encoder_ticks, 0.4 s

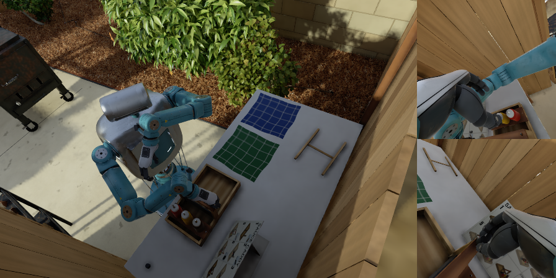R joints 79 18 -49 90 47 -92 30, 594 -70 242, -1 0 -100, 93 37 -1, 14, tips 15 31 124, 24 60 125, 6 60 125. L joints 119 -2 -64 89 92 -83 31, 358 -147 426, 1 0 -100, -40 92 -1, 61, tips 15 -9 124, 21 -84 126, 4 -84 126. Torso joints 279. Base. Camera 977 -285 1330, -47 36 -81, 75 65 -15
2948,2253,1491,3069,2586,1005,2392,14,15,31,124,24,60,125,6,60,125,3407,2027,1323,3065,3095,1108,2402,61,15,-9,124,21,-84,126,4,-84,126,279,0,0,2048

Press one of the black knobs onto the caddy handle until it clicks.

2961,2240,1476,3043,2586,988,2382,0,16,46,120,23,53,123,6,54,122,3407,2027,1322,3065,3095,1108,2402,61,15,-9,124,21,-84,126,4,-84,126,279,0,0,2048
